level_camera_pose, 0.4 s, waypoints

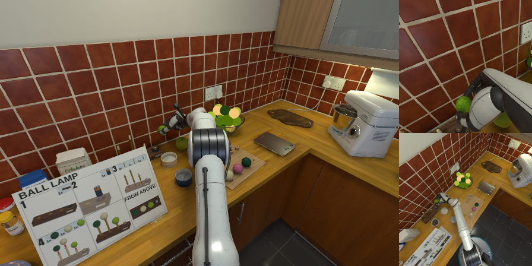R -208 553 925, -79 62 4, 5 1 100, 26, tips 22 34 176, 21 99 177, 9 64 89, -15 61 80, -32 60 72. Base. Head -42 32. Camera 1631, 0 53 85, 100 0 0
R448638481421562504505501600026t500500500i500500500m500500500r500500500l500500500 B500500500 E500500

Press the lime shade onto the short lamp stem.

R433638478421562503504500600011t501521495i502481495l501500500
